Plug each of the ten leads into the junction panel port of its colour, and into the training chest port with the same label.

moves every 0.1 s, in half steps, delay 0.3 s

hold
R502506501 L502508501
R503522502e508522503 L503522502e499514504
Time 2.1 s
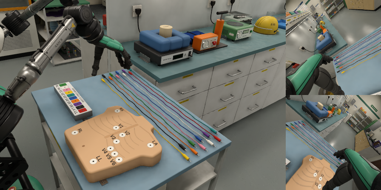C533 R475592431501600500578500563096t515488623i521606624m504606625r487607622l472604602e419585352 L439592520500600499422499438096t515512623i521394624m504394625r487393622l472396602e351586531

R503532502499500502500e511540506 L503532502499500502500e499524507
R502528501e508542506 L502528501e502524507
R497504498501500498500 L497504498501500498500
hold
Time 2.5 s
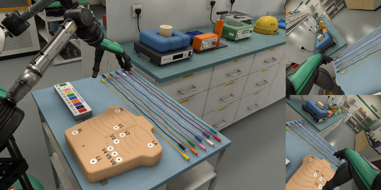C533 R475595431500600499578500563096t515488623i521606624m504606625r487607622l472604602e420587352 L440595520499600499422499438096t515512623i521394624m504394625r487393622l472396602e351587532

L492490494
hold
hold
hold
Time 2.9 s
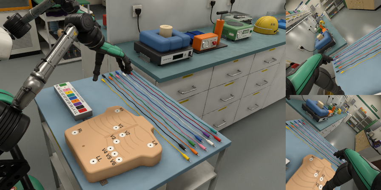C533 R475597431501600500578499563096t515488623i521606624m504606625r487607622l472604602e421593352 L439596520500600500422500438096t515512623i521394624m504394625r487393622l472396602e351590533

B502494499
B504483496
B508469493
B511457490
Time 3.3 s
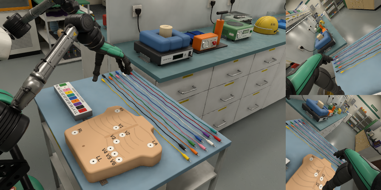C533 R476597431501600500578500563096t515488623i521606624m504606625r487607622l472604602e421593352 L440597520500600499422499438096t515512623i521394624m504394625r487393622l472396602e351590533

B513448488
B514442487
B514441487
B513444487
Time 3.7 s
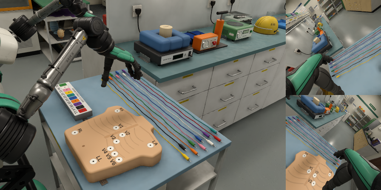C533 R487597418501600500579500561096t515488623i521606624m504606625r487607622l472604602e429593343 L453597508500600499420500440096t515512623i521394624m504394625r487393622l472396602e363590525

B512451488
B510460491
B507471494
B504485496
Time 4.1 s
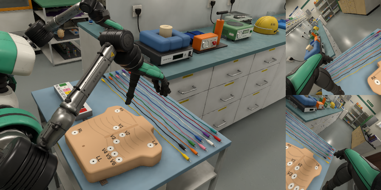C533 R508597395501600500582500558096t515488623i521606624m504606625r487607622l472604602e446593323 L477597486500600500418499443096t515512623i521394624m504394625r487393622l472396602e387590507

hold
hold
hold
hold
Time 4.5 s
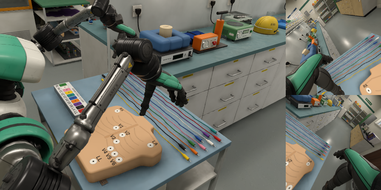C533 R516598385500600500583500556096t515488623i521606624m504606625r487607622l472604602e455593312 L488597477499600500417499444096t515512623i521394624m504394625r487393622l472396602e400590498

R503502495
L501500498
hold
hold
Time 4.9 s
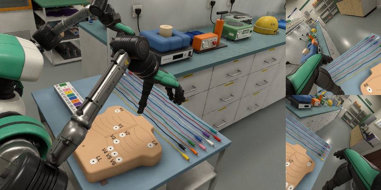C533 R515597386501600500583500556096t515488623i521606624m504606625r487607622l472604602e454593313 L486597478500600500417500444096t515512623i521394624m504394625r487393622l472396602e399590498

hold
hold
E501510
E503535
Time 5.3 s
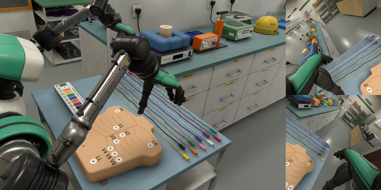C533 R515597386501600500583500556096t515488623i521606624m504606625r487607622l472604602e454593312 L486597478500600500417500444096t515512623i521394624m504394625r487393622l472396602e400590498

E506564
E508584
E509584
E506562
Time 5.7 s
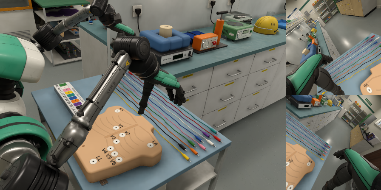C533 R515597386501600500583500556096t515488623i521606624m504606625r487607622l472604602e454593312 L486597478500600500417500444096t515512623i521394624m504394625r487393622l472396602e400590498

hold
hold
hold
hold
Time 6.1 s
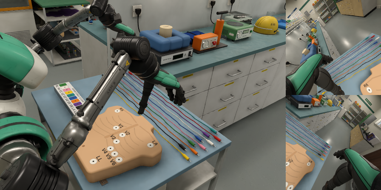C533 R515597386501600500583500556096t515488623i521606624m504606625r487607622l472604602e454593312 L486597478500600500417499444096t515512623i521394624m504394625r487393622l472396602e400590498

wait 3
Lm500503500
Li498500500m500520498r500513502l500503502
Li496500500m500547483r501546492l502524507
Li495500500m502554459r502560468l506556494
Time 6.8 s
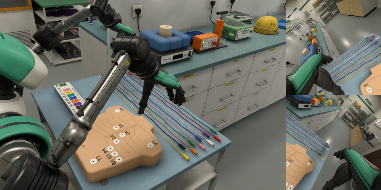C533 R515597386501600500583500556096t515488623i521606624m504606625r487607622l472604602e454593312 L486597478500600500417500444096t515512623i521394624m504394625r487393622l472396602e400590498

Lm503537455r502547450l507559464
Li498500500m502513470r502518457l504535454
Lr501503478l501507469
Lm500500496l500499487
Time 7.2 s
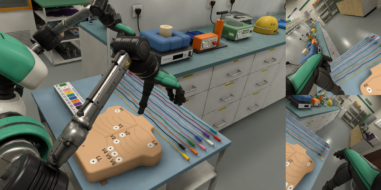C533 R515597386501600500583500556096t515488623i521606624m504606625r487607622l472604602e454593312 L486597478500600500417500444075t515512623i516395624m505450595r488451600l476442604e400590498

Lr500500498l500499496
Rm500497500 Lr500500498l501500498
Ri498500500m500480498r500487501l500497502 Ll501500499
Ri496500500m500453483r500460494l502476507
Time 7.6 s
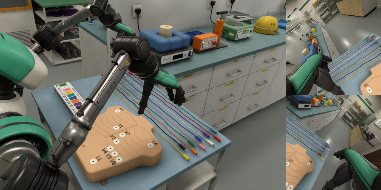C533 R515597386501600500583500556096t515488623i521606624m504606625r487607622l472604602e454593312 L486597478500600500417500444072t515512623i515394624m506456575r490460568l478461561e400590498

Ri495500500m502445459r502440468l506444494 Ll500500499
Rm503463455r503452451l507441464
Ri498500500m502487469r502478455l504465454
Rr501496477l501493469
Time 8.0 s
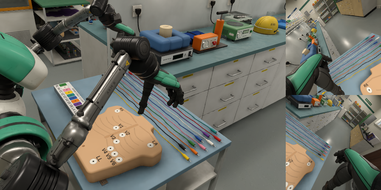C533 R515597386501600500583500556078t515488623i517606624m504557605r487561612l474573609e454593312 L486597478500600500417500444072t515512623i515394624m506456574r490460566l479461560e400590498

Rl500501487
Rr500500498l500501496
Rl501500498
Rr500500499l501500499 L503500495495500497500
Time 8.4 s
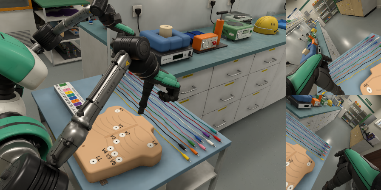C533 R515597386501600500583500556072t515488623i515605624m506544575r490540568l478538563e454593312 L486597478500600500417500444072t515512623i515394624m506456574r490460566l479461560e400590498

L508502489489498495500
Rl500500499 L513504482483498490500e498502506
L519504474475496487500e494502508
L522502469467494484500e496504509
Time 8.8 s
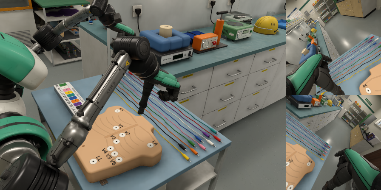C533 R515597386501600500583500556072t515488623i515606624m506544574r490540566l479539560e454593312 L487597477502600496417499444072t515512623i515394624m506456574r490460566l479461560e400591499

L525500459458494482500e495506511
L527496453451492482500e493508513
L527490448441488482500e492510514
L525482444431486483500e492514519
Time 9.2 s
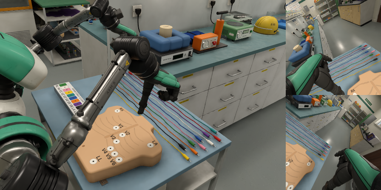C533 R515597386501600500583500556072t515488623i515606624m506544574r490540566l479539560e454593312 L492598470512597477419496441072t515512623i515394624m506456574r490460566l479461560e399591500

L524474443422484486500e490516520
L520460445412482489500e488512521
L518452451404480493500e486516522
L515440462397478500500e486518522
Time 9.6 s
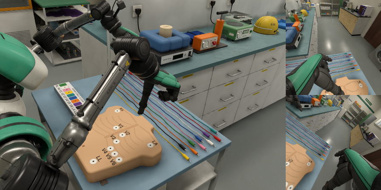C533 R515597386501600500583500556072t515488623i515606624m506544574r490540566l479539560e454593312 L499593455528569433424474441072t515512623i515394624m506456574r490460566l479461559e397594504

L512432477387478507500e486518522
L509424494377478513500e485520524
L510426517373480520500e483522524
L511424540368484523500e478520524
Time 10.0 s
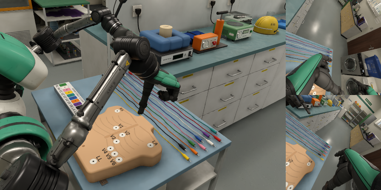C533 R515597386501600500583500556072t515488623i515606624m506544574r490540566l479539560e454593312 L503578446543506410433435464072t515512623i515394624m506456574r490460566l479461559e394597508

L511434564363486527500e481522523
L513448585359488529500
L511464604356490529500
L510486623354492528500
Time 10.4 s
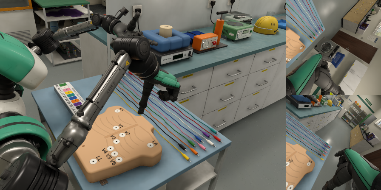C533 R515597386501600500583500556072t515488623i515606624m506544574r490540566l479539560e454593312 L506560455559439447447421532072t515512623i515394624m506456574r490460566l479461559e390601513

L506508635355492524500
L503532643358488519500e479520519
L497552648367482513500e476514517
L488572651378474509500e478518516
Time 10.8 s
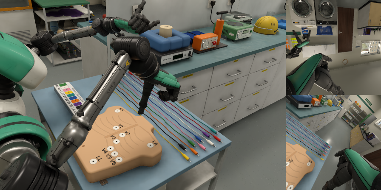C533 R515597386501600500583500556072t515488623i515606624m506544574r490540566l479539560e454592312 L509555480574435517455471584072t515512623i515394624m506456574r490460566l479461559e387604516

L476590650389464507500e474516516
L466610648405456508500e477520515
L451618640422450513500e475518514
L438632628433446521500e473516513
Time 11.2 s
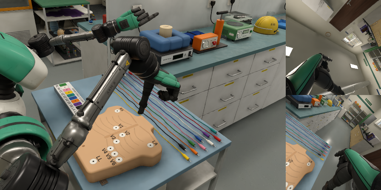C533 R515597386501600500583500556072t515488623i515606624m506544574r490540566l479539560e454593312 L508571514570487570441546567072t515512623i515394624m506456574r490460566l479461559e382609520

L425628611444444526500e476510510
L417626595455448532500e479514509
L411620576462452536500e480512508
L409612558468458538500
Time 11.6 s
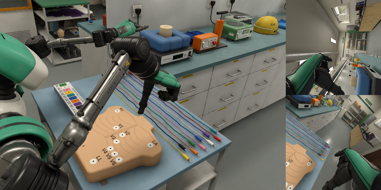C533 R515597386501600500583500556072t515488623i515606624m506544574r490540566l479539560e454593312 L495600544538539584421560508072t515512623i515394624m506456574r490460566l479461559e376613524

L411596542470464538500
L417584529474468536500
L427568519478474534500
L437554512482480529500
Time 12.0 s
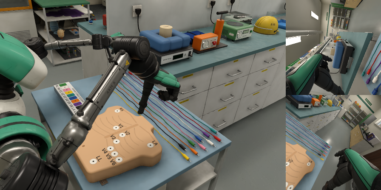C533 R515597386501600500583500556072t515488623i515606624m506544574r490540566l479539560e454593312 L474626558497566575413535466072t515512623i515394624m506456574r490460566l479461559e371616526

L448540507485486524500
L463526503490490517500
L477516501493494510500
L490506500497496505500
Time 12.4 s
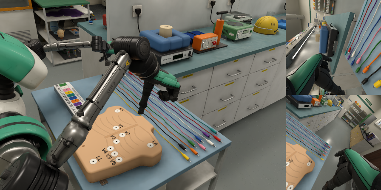C533 R515597386501600500583500556072t515488623i515606624m506544574r490540566l479539560e454593312 L456642562467573560416506446072t515512623i515394624m506456574r490460566l479461559e367619527

hold
L501498498
hold
hold
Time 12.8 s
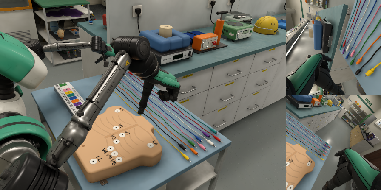C533 R515597386501600500583500556072t515488623i515606624m506544574r490540566l479539560e454593312 L453644562461573556418500443072t515512623i515394624m506456574r490460566l479461559e367619527

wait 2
R502500497
R507504487502504501500
R515510476502508501500
R523516465503510502500e498520486
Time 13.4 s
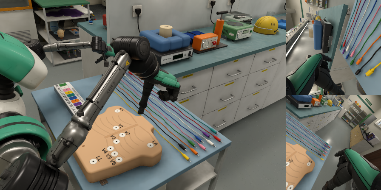C533 R515597386501600500583500556072t515488623i515606624m506544574r490540566l479539560e454593312 L453644561461573556418500443072t515512623i515394624m506456574r490460566l479461559e367619527

R529522457503512502500e496526482
R532530449505514503500e498534482
R537540445505516503500e501542481 Le497494498
R541550443504516505500e504546481
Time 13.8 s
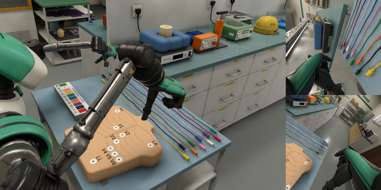C533 R519600380499600502586500551072t515488623i515606624m506544574r490540566l479539560e454596310 L453644561461573556418500443072t515512623i515394624m506456574r490460566l479461559e367619527

R541560446504516508500e507550483
R540572455503514510500e514558488
R541582468501512508500e519564494
R539588484500510510500e522562501
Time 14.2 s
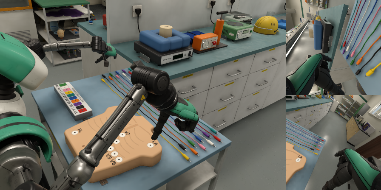C533 R527609369496600506591501541072t515488623i515606624m506544574r490540566l479539560e455604306 L453644561461573556418500443072t515512623i515394624m506456574r490460566l479461559e367618527

R536590501497506510500e527560510
R533590519496502509500e533558519
R529590538494498508500e539556528 Le499498502
R525582557489494505500e545546537
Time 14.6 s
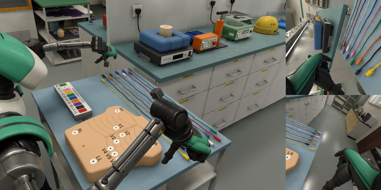C533 R535628363489599508594508533072t515488623i515606624m506544574r490540566l479539560e459618305 L453644561461573556418500443072t515512623i515394624m506456574r490460566l479461559e367618527

R521570577487490501500e549538548
R518560589484488498500e549530555 L499500502
R511548594480486493500e547518558
R507532596478484489500e545504561
